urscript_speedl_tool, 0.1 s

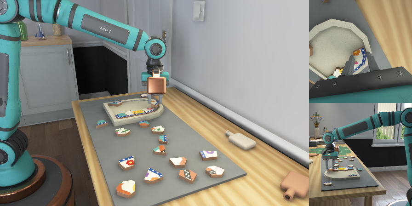R 1 364 925, 0 100 0, 100 0 4, 36. Camera 1204, 0 38 93, 100 0 0

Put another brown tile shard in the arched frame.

speedl(in_tool([-0.005, 0.000, 0.022, 0.00, 0.00, 0.00]), a=5)
rq_move(182)
